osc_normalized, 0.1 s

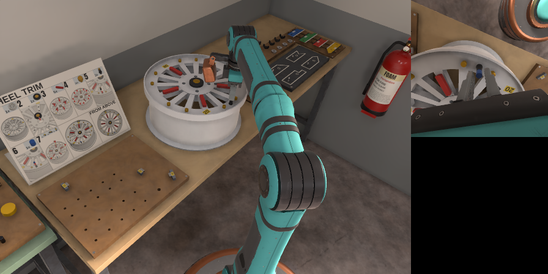R 491 -323 196, 1 -1 -100, -65 76 -1, 22. Base. Camera -105 459 919, 48 -53 -70, -69 -72 8

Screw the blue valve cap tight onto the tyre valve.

[0.000, 0.000, 0.000, 0.000, -0.001, 0.185, 0.61, 0.000, 0.000, 0.000]
